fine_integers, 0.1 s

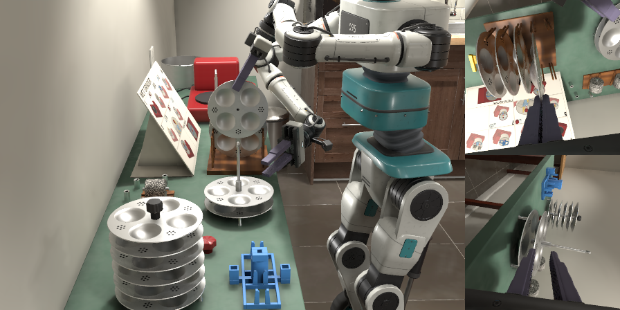R 411 95 881, 72 67 -17, 12 12 98, 27. L 455 -111 1061, 49 -10 -87, 21 98 1, 2. Base. Camera 752 1470 1495, -16 -91 -38, -98 18 -2
41100,9503,88080,8292,19020,15952,2696,45456,-11053,106120,2801,26076,-605,224,0,0,0

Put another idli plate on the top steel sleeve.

41069,9488,88057,8291,19024,15948,2696,45789,-10182,109241,2209,26537,-1105,33,-1,0,0
